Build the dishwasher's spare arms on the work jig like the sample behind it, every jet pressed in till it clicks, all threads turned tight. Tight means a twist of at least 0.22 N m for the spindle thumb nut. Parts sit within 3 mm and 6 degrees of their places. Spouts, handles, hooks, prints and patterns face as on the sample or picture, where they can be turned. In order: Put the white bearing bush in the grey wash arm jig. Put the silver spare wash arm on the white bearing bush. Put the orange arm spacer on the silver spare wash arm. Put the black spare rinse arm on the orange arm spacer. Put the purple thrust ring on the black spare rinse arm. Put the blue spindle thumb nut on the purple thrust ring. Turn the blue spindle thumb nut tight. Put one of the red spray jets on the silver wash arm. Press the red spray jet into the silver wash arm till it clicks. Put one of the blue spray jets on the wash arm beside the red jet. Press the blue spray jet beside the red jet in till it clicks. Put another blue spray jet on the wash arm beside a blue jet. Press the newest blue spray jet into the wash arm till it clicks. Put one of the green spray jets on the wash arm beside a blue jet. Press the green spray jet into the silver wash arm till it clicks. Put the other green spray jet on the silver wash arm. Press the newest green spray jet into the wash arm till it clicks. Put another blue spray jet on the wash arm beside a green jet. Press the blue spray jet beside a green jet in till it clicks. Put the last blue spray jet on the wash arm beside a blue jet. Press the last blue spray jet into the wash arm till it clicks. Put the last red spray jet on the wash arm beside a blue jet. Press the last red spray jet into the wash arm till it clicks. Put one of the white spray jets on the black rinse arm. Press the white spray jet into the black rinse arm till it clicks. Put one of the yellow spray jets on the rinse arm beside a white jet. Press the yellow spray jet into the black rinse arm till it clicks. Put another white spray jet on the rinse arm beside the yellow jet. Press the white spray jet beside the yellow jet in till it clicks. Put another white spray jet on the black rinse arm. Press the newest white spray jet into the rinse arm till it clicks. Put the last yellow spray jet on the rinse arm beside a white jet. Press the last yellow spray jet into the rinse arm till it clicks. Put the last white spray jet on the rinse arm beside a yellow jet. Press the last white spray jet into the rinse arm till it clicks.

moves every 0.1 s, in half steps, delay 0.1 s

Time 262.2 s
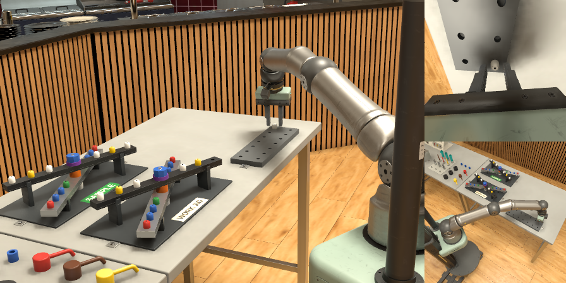C519 R547648713505598519404500528030e566584615

hold
R500502500
R502500500500500500470
hold
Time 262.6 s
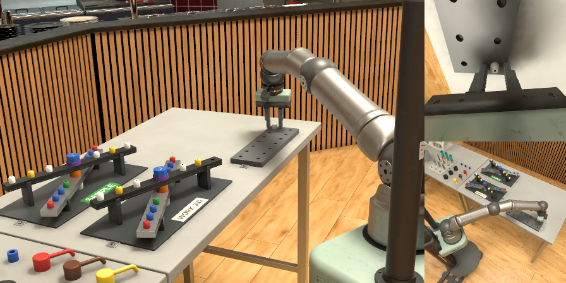C519 R547649713505598519404500528030e566584615

R500500500
hold
hold
hold
R500484500
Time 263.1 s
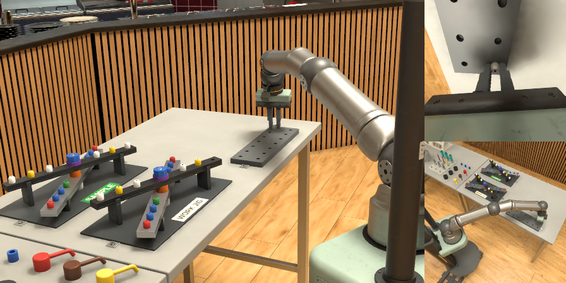C519 R547649713505598519404500528015e566584615

R498470498
R490464480
R479468455
R465470427
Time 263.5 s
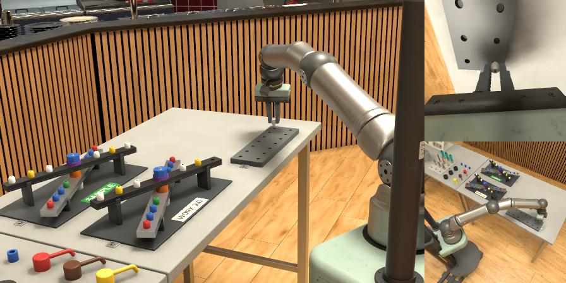C519 R544642708505598519404500528015e564575610

R458482411
R454486403
R454486401
R454486401
